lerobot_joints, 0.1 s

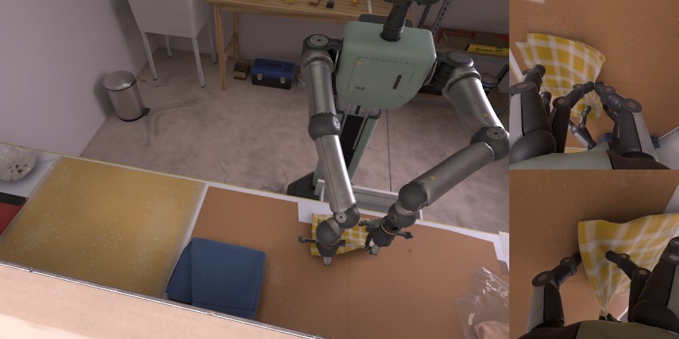R joints 87 -8 -138 28 -63 52 -52, 644 -70 882, -21 13 -97, -97 -14 19, 35, tips 0 -27 145, 23 102 129, 0 25 147, -23 102 129. L joints 92 15 -105 70 -70 12 -31, 618 63 939, -1 -13 -99, 100 5 -2, 0, tips 0 9 146, 23 -77 145, 0 -6 148, -23 -78 145. Torso joints 791. Base. Camera 1161 -226 1979, -59 -13 -79, -22 97 1
{"right_j1.pos": 86.7, "right_j2.pos": -7.6, "right_j3.pos": -137.7, "right_j4.pos": 28.1, "right_j5.pos": -63.4, "right_j6.pos": 52.3, "right_j7.pos": -52.3, "right_grip.pos": 28, "right_thumb_x.pos": 0.0, "right_thumb_y.pos": -27.2, "right_thumb_z.pos": 145.3, "right_index_x.pos": 23.0, "right_index_y.pos": 102.5, "right_index_z.pos": 129.3, "right_middle_x.pos": 0.0, "right_middle_y.pos": 25.3, "right_middle_z.pos": 146.7, "right_ring_x.pos": -23.0, "right_ring_y.pos": 102.4, "right_ring_z.pos": 129.4, "left_j1.pos": 92.1, "left_j2.pos": 14.9, "left_j3.pos": -105.5, "left_j4.pos": 69.5, "left_j5.pos": -70.4, "left_j6.pos": 11.5, "left_j7.pos": -30.7, "left_grip.pos": 0, "left_thumb_x.pos": 0.0, "left_thumb_y.pos": 9.3, "left_thumb_z.pos": 146.1, "left_index_x.pos": 23.0, "left_index_y.pos": -77.5, "left_index_z.pos": 145.1, "left_middle_x.pos": 0.0, "left_middle_y.pos": -6.3, "left_middle_z.pos": 148.4, "left_ring_x.pos": -23.0, "left_ring_y.pos": -77.9, "left_ring_z.pos": 145.3, "t1.pos": 790.9, "forward.pos": 0.0, "left.pos": 0.0, "turn_left.pos": 0.0}

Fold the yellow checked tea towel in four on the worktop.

{"right_j1.pos": 86.8, "right_j2.pos": -7.2, "right_j3.pos": -136.6, "right_j4.pos": 28.7, "right_j5.pos": -63.9, "right_j6.pos": 51.3, "right_j7.pos": -52.6, "right_grip.pos": 20, "right_thumb_x.pos": 0.0, "right_thumb_y.pos": -21.2, "right_thumb_z.pos": 145.3, "right_index_x.pos": 23.0, "right_index_y.pos": 102.4, "right_index_z.pos": 129.4, "right_middle_x.pos": 0.0, "right_middle_y.pos": 20.3, "right_middle_z.pos": 146.7, "right_ring_x.pos": -23.0, "right_ring_y.pos": 102.6, "right_ring_z.pos": 129.5, "left_j1.pos": 92.1, "left_j2.pos": 14.9, "left_j3.pos": -105.5, "left_j4.pos": 69.5, "left_j5.pos": -70.5, "left_j6.pos": 11.6, "left_j7.pos": -30.8, "left_grip.pos": 0, "left_thumb_x.pos": 0.0, "left_thumb_y.pos": -17.6, "left_thumb_z.pos": 129.8, "left_index_x.pos": 23.0, "left_index_y.pos": -77.7, "left_index_z.pos": 144.6, "left_middle_x.pos": 0.0, "left_middle_y.pos": 33.4, "left_middle_z.pos": 120.7, "left_ring_x.pos": -23.0, "left_ring_y.pos": -77.5, "left_ring_z.pos": 145.5, "t1.pos": 790.9, "forward.pos": 0.1, "left.pos": 0.0, "turn_left.pos": 0.0}
